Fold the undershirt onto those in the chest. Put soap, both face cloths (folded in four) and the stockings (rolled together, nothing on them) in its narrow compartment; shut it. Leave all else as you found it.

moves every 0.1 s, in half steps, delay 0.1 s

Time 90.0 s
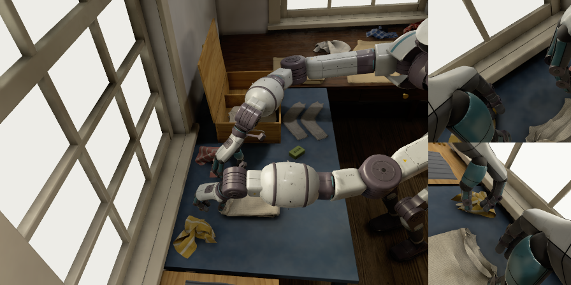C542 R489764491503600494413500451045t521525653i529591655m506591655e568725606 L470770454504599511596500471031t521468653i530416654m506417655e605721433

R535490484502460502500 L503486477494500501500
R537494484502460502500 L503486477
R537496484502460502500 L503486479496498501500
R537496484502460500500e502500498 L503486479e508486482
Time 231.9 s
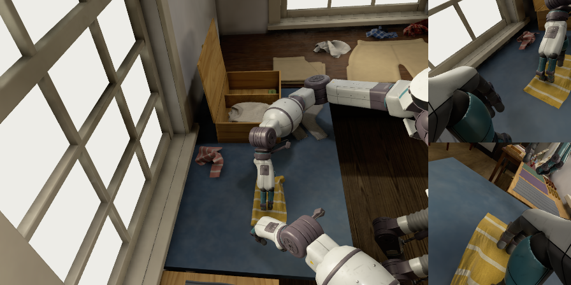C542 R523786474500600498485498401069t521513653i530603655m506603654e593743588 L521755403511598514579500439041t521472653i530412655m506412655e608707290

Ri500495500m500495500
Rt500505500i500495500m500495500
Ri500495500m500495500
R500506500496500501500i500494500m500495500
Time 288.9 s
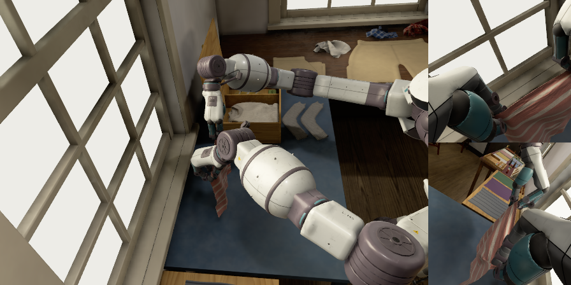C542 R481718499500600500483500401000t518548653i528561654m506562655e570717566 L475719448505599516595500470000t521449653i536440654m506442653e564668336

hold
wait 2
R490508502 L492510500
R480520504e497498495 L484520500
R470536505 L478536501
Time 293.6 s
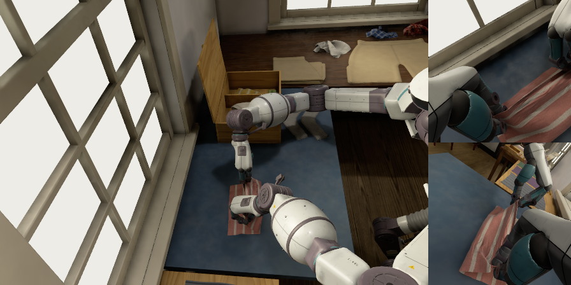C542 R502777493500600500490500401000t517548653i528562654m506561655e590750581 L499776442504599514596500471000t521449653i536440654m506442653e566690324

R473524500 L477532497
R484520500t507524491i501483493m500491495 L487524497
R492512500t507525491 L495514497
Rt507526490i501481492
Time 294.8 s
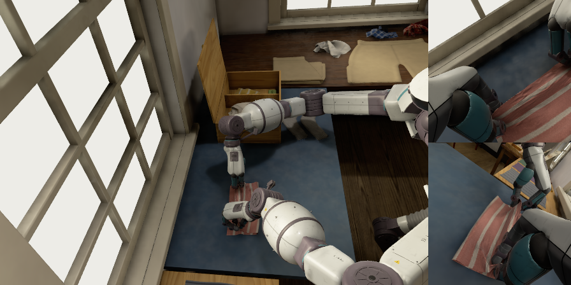C542 R495784494500600500491500400001t520547652i530568655m505568654e587752576 L493785442502600508596500473000t520451652i531432655m506433653e562693328

R500500502t501490501i500511500 L494500501t500512501i499489499m500487501
R500500502t500497500 L494500499t500504501i499496499m500493501
R501500504 L494500499i500500499m500496500
Ri500499500 L494500499t500499500
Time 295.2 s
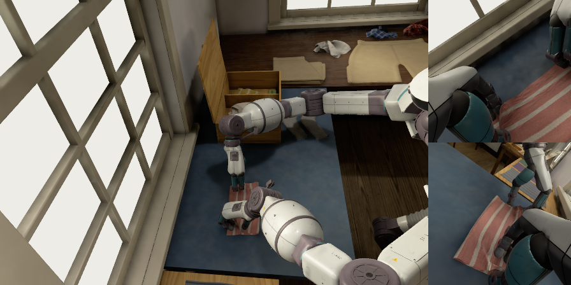C542 R495784495500600500492500400026t522534653i530582655m505581654e587752577 L492785442502600507596500473028t521466653i529418654m506419655e561693330

R501500504
L498500500
hold
hold
R495500503 L492500500
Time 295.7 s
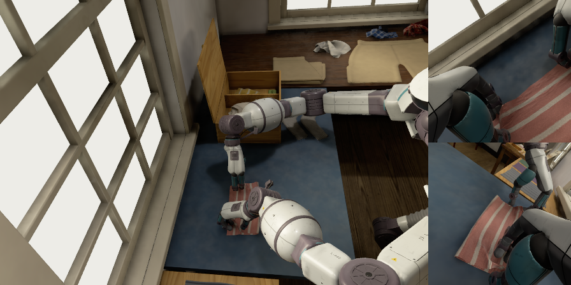C542 R495784495500600500491500400026t521535653i530581655m505581654e588752577 L491785442502600507596500473027t521465653i530418654m506418654e561693330

R489500505 L483500498e495496507
R481500506 L472498494e494492511
R477500509 L467496489
R472502514 L463488482
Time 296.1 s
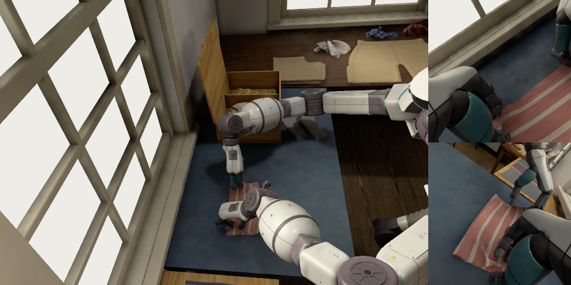C542 R493784496500600500491500400026t521535653i530581655m505581654e586752576 L487785441502600507596500473027t521465653i530418654m506418654e560692331

R467492518 L463474473
R476482511 L476464464502504500500
R489470505 L491462459502508500500
R499464496 L501458457504512499500e536480459
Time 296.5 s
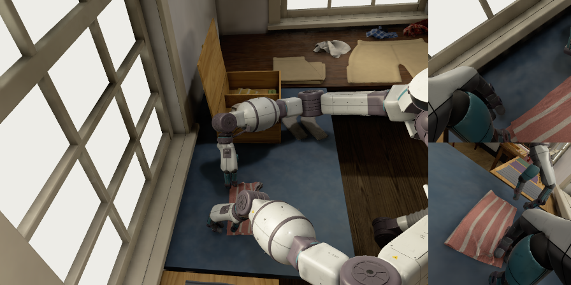C542 R488783499501600500492500400026t521535653i530581655m505581654e584750574 L481781436502600507596500472027t521465653i530418654m506418654e562691329

R504462491e494480501 L505458456506514499500
R507466484 L507460456506516499500
R505464478 L508460455506516499500
R512476471 L515466456505514497500
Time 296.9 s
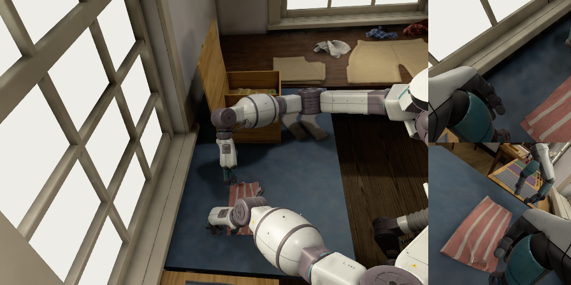C542 R488775498500600500491500400026t521535653i530581655m505581654e582747574 L482772428504599510593500463027t521465653i530418654m506418654e569687321

R512478469 L519466455505514497500
R513484466 L527470457503512497500
R515486464 L532474458503512497500
R517488464 L536476461503510497500
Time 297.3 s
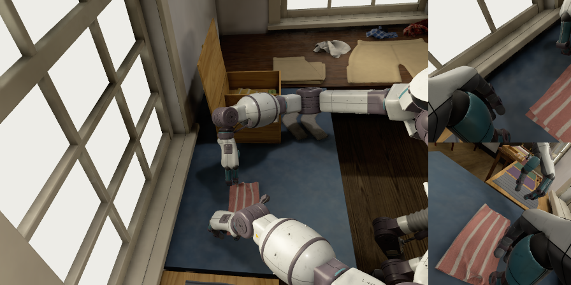C542 R490771491500600500491500400026t521535653i530581655m505581654e581746573 L486766419506599513589500454027t521465653i530418654m506418654e577688312

R515492464 L537478463503510497500
R513494468 L536482469502508498500
R510498473 L531486475502506498500
R508498480 L524492480502506498500e525500482
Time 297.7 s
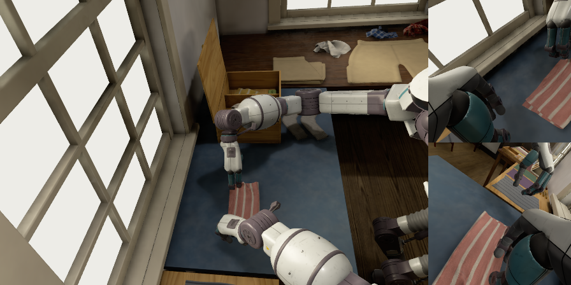C542 R493769484500600500491500400026t521535653i530581655m505581654e580746571 L493761412508599514586501448027t521465653i530418654m506418654e586690305

R507500484 L515494486
L509498494
hold
hold
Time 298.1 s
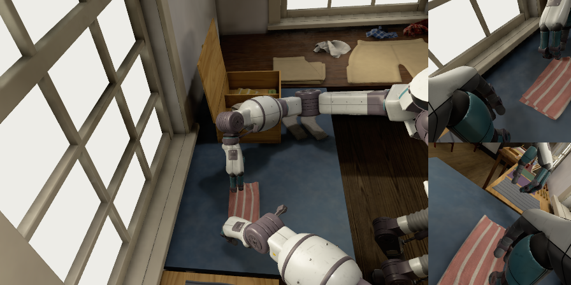C542 R495769481500600500492500400026t521535653i530581655m505581654e579747570 L497760408509599515584500446027t521465653i530418654m506418654e590690302

hold
hold
R501502494t500496500i500504500m500504500
R501504487t500492500i500508500m500507500
R503508479498498500500t500489500i500511500m500510500e497500497
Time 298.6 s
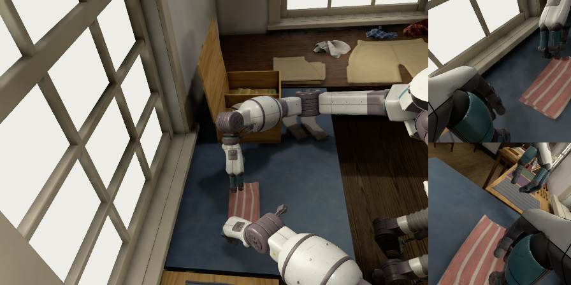C542 R495769481500600500491500400027t521534653i530581655m505582654e579747570 L497760409509598515584500446027t521465653i530418654m506418654e590690302

R505512474t500488500i500511500m500511500e497502495
R506516470t500489500i500511500m500512500
R507518468t500489500i500511500m500512500
R507522468t500492500i500508500
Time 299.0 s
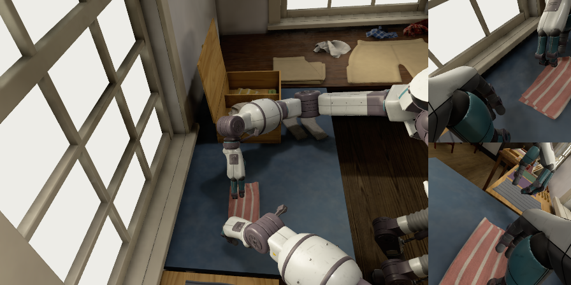C542 R495771476500600499492499400053t521521653i530595655m505595654e579747568 L497760409509598515584500446027t521465653i530418654m506418654e590690302

R508524470498500500500i500505500
R507528474
R505530478t500499500
R506530480
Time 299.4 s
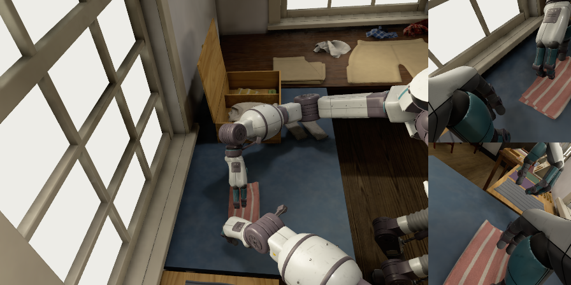C542 R497777469500600499492499400069t521514653i530603655m505603654e578752565 L497760409509598515584500446027t521465653i530418654m506418654e590690302

R507530484
R504526489
R503524493
R501518494
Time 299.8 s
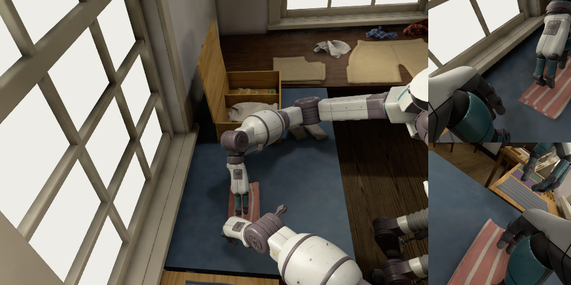C542 R498782466500600498492498400069t521513653i530603655m505603654e579754564 L497760409509598515584500446027t521465653i530418654m506418654e590690302

R501514496
R502506498
hold
hold
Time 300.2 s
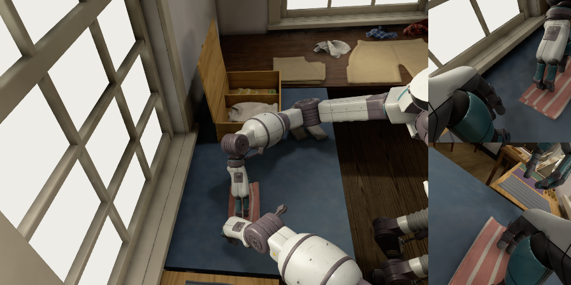C542 R498785466500600499492499400069t521513653i530603655m505603654e579755564 L497760409509598515584500446027t521465653i530418654m506418654e590690302

hold
R500502500
R500506500
hold
hold
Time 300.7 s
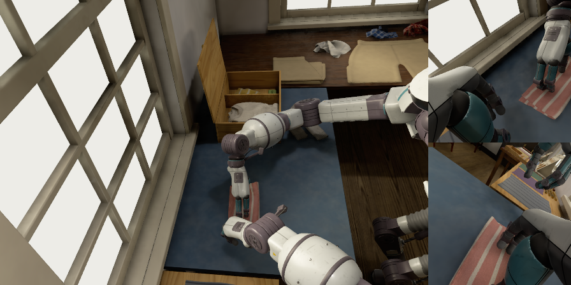C542 R498785466500600498492498400069t521513653i530603655m505603654e579756564 L497760409509598515584500446027t521465653i530418654m506418654e590690302

hold
R500502500
R500504500
R500506500
hold
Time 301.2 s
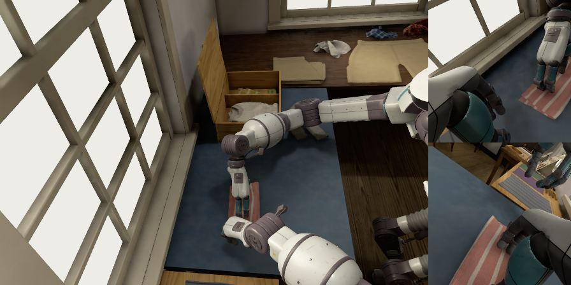C542 R498786466500600498492498400069t521513653i530603655m505603654e579756564 L497760409509598515584500446027t521465653i530418654m506418654e590690302

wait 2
R500502500
R500506500
hold
Rt501499501
hold
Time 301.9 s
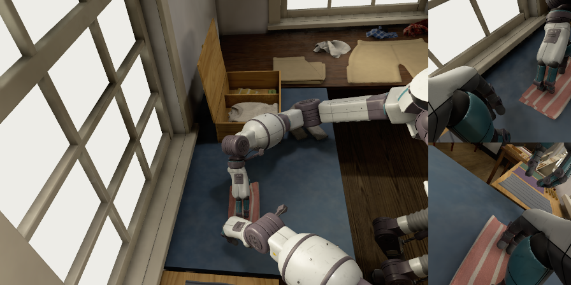C542 R498786466500600499492499400069t521513653i530603655m505603654e579756563 L497760409509598515584500446027t521465653i530418654m506418654e590690302

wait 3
R498508502
hold
Rt501499500
hold
hold
Rt500502500i500497500m500497500
Rt500504500i500495500m500495500
hold
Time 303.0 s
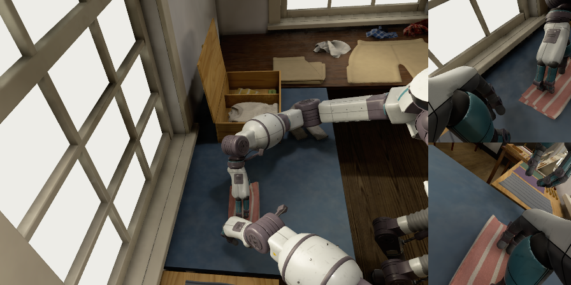C542 R498786466500600499492499400068t522513654i530602655m505602654e579756563 L497760409509598515584500446027t521465653i530418654m506418654e590690302

R500508500t500504500i500495500m500495500
Rt500504500i500495500m500495500
Ri500495500m500495500
Rt500505500i500495500m500495500
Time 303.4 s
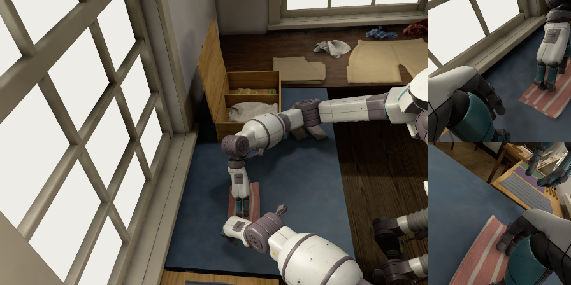C542 R498786466500600499492499400061t521514654i530596655m505596654e579756563 L497760409509598515584500446027t521465653i530418654m506418654e590690302

Ri500495500m500495500
Rt500505500i500495500m500495500
Rt500506500i500495500m500495500
Ri500495500m500495500
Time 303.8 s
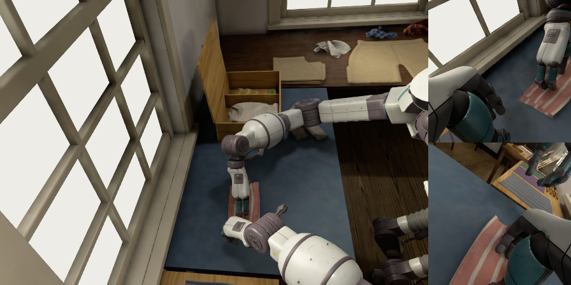C542 R498786466500600500492500400054t521516654i530590655m505590654e579756563 L497760409509598515584500446027t521465653i530418654m506418654e590690302

Rt500506500i500495500m500495500
Rt500507500i500495500m500495500
Ri500495500m500495500
Rt500507500i500495500m500495500
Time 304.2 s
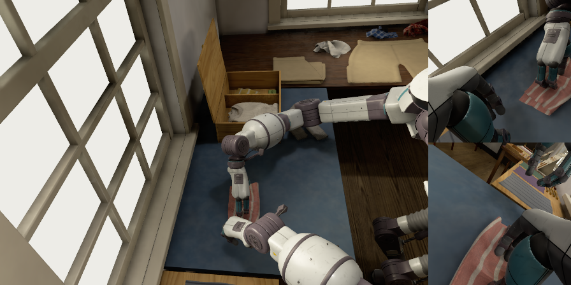C542 R498786466500600500492500400044t521519654i530583655m506584655e579756563 L497760409509598515584500446027t521465653i530418654m506418654e590690302

Rt501508500i500495500m500495500
Rt501508500i500495500m500495500
Rt501508500i500494500m500495500
Rt500509499i500494500m500495500
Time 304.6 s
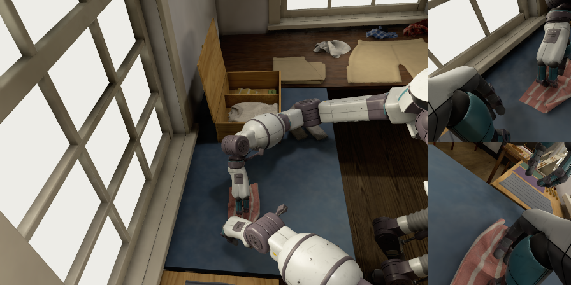C542 R498786466500600499492499400033t521524654i530578655m506578655e579756563 L497760409509598515584500446027t521465653i530418654m506418654e590690302

Rt500509499i500494500m500495500
Rt500509500i500494500m500495500
Ri500494500m500495500
Rt501507500i500494500m500495500
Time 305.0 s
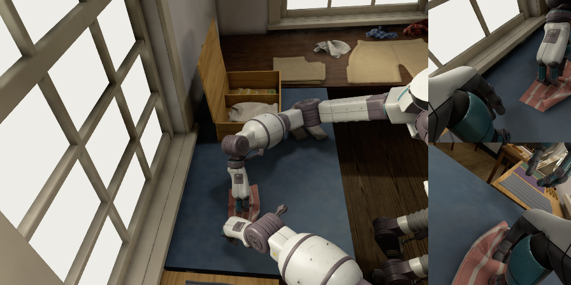C542 R498786466500600499492499400020t521531653i530571655m506572655e579756563 L497760409509598515584500446027t521465653i530418654m506418654e590690302

Rt501508500i500493500m500494500
Rt501509499i500493499m500494500
Rt500508500i500494499m500494500
Rt500508500m500495500
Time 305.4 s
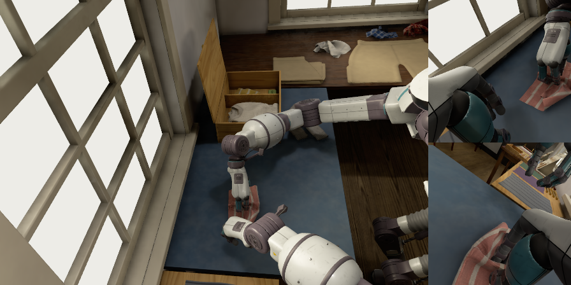C542 R498786466500600499492499400007t521537654i530564655m505566655e579756563 L497760409509598515584500446027t521465653i530418654m506418654e590690302

Rt500503499i500499499m500499499
Rt501514496i500492497m501496498
Rt502523492i499486494m501492496
Rt503529490i499482493m501490496
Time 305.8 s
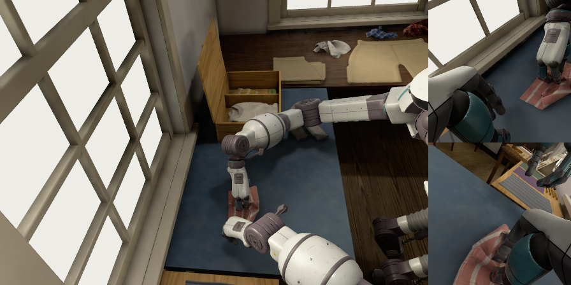C542 R498786466500600499492499400000t521541654i530561654m506562654e579756563 L497760409509598515584500446027t521465653i530418654m506418654e590690302

hold
Ri500481492
hold
hold
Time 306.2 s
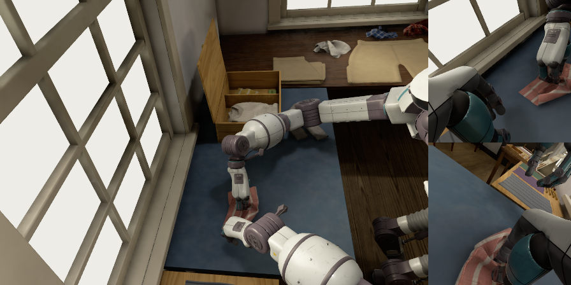C542 R498786466500600499492499400000t520543653i528562655m506558654e579756563 L497760409509598515584500446027t521465653i530418654m506418654e590690302

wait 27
R500500502
R500488502
R498472502
R498458502e491476506
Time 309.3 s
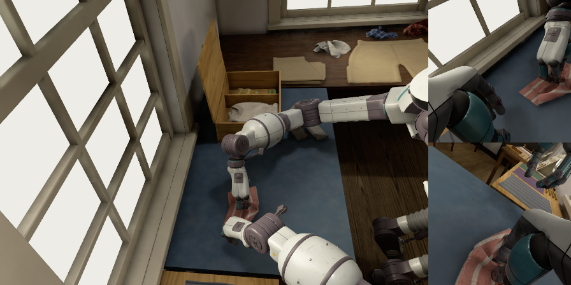C542 R498784466500600499492499400000t520543653i528562654m506558654e579755564 L497760409509598515584500446027t521465653i530418654m506418654e590690302

R500448502
R500444502
R500442502
R500444502
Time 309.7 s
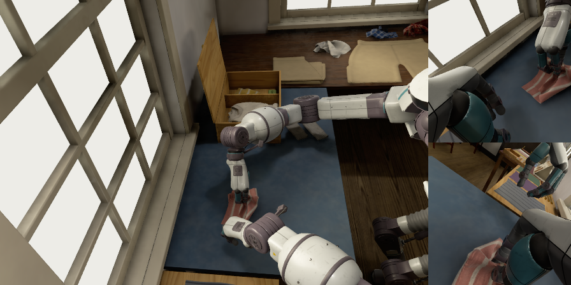C542 R498774466500600498492498400000t520543653i528562654m506558654e577751565 L497760409509598515584500446027t521465653i530418654m506418654e590691302

R498448502
R498458500
R500470500
R500478500
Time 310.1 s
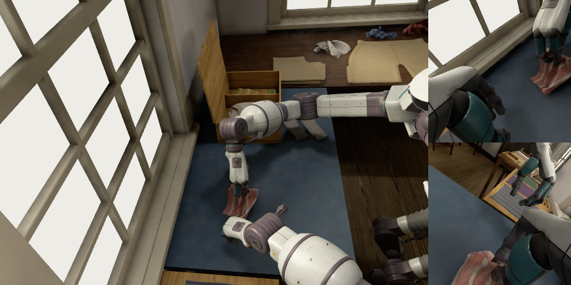C542 R498765467500600498492498400000t520543653i528562654m506558654e576747564 L497760409509598515584500446027t521465653i530418654m506418654e590691302

R500488502
hold
R500500500
hold
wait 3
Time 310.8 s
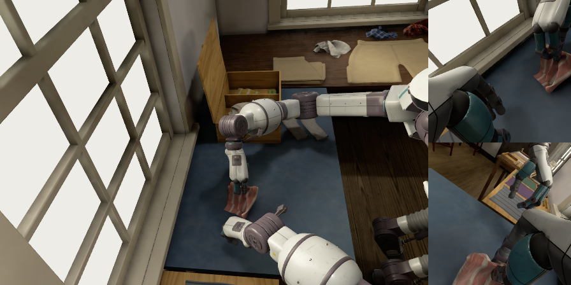C542 R498762467500600498492498400000t520543653i528562654m506558654e575745564 L497760409509598515584500446027t521465653i530418654m506418654e590691302

R500490502500502500500
R499478504502504500500e500482508
R500460510502508500500
R502450516502510500500
R501444524502516500500
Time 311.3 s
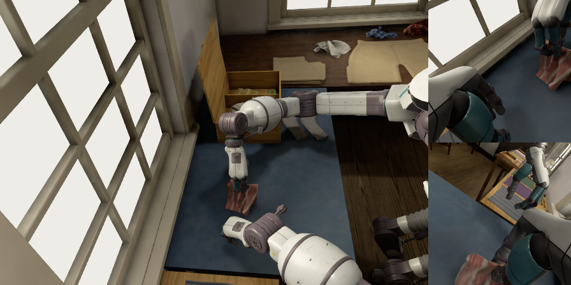C542 R498758468500600499489499401000t520543653i528562654m506558654e575742565 L497760409509598515584500446027t521465653i530418654m506418654e590690302

R501442533502520500500
R500444539500524500500
R503454542500524500500
R503468540500522500500
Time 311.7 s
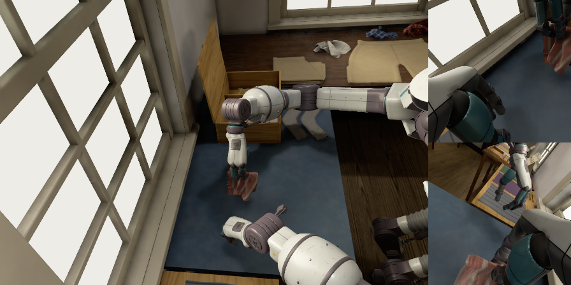C542 R498747474500600500477500403000t520543653i528562654m506558654e576737570 L497760409509598515584500446027t521465653i530418654m506418654e590690302

R503476532500518500500
R501486524500514500500e513486524
R502490516500510500500
R500496510
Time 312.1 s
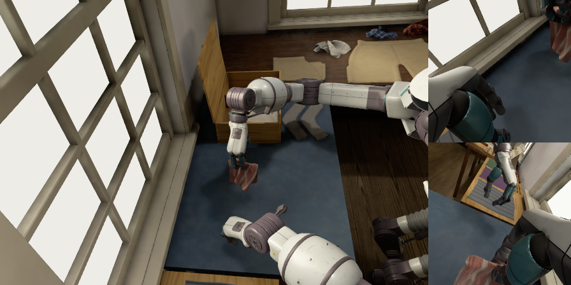C542 R499742480500600500464500407000t520543653i528562654m506558654e580735576 L497760409509598515584500446027t521465653i530418654m506418654e590691302

hold
hold
hold
R500500500
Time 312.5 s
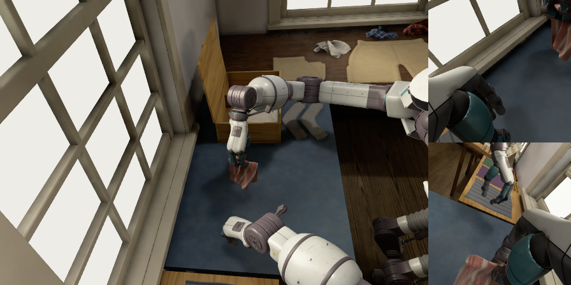C542 R499741482500600500462500408000t520543653i528562654m506558654e580734577 L497760409509598515584500446027t521465653i530418654m506418654e590691302

hold
hold
hold
hold
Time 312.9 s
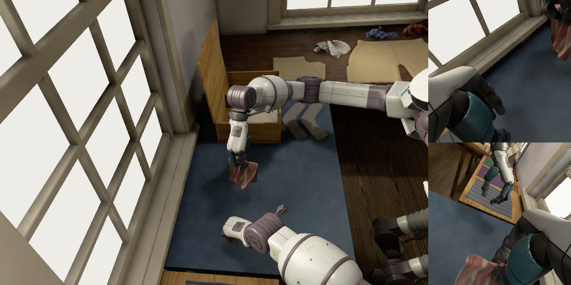C542 R499741482500600500462500408000t520543653i528562654m506558654e580734577 L497760409509598515584500446027t521465653i530418654m506418654e590691302

hold
hold
hold
hold
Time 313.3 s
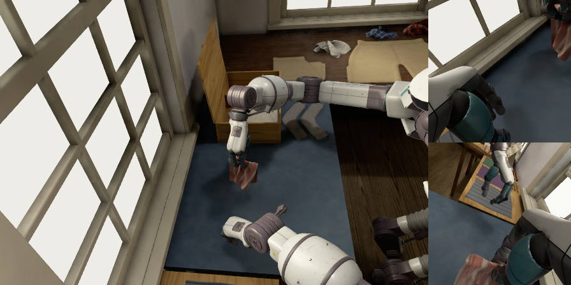C542 R499741482500600500462500408000t520543653i528562654m506558654e580734577 L497760409509598515584500446027t521465653i530418654m506418654e590691302

hold
hold
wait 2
R500498502500502500500
R501490512500506500500
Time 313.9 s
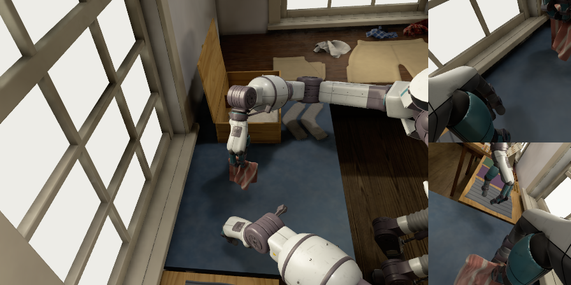C542 R499741482500600500462500408000t520543653i528562654m506558654e580734577 L497760409509598515584500446027t521465653i530418654m506418654e590691302

R504478526500510500500
R506464544500516500500
R509452559502522500500
R510444574502528500500
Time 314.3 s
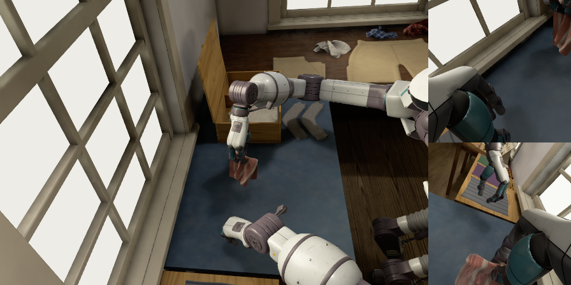C542 R500737486500600500456500410000t520543653i528562654m506558654e583732580 L497760409509598515584500446027t521465653i530418654m506418654e590691302

R510442582500530500500
R511448588500530500500e547470553
R512454592500530500500e551468554
R513462595502528500500
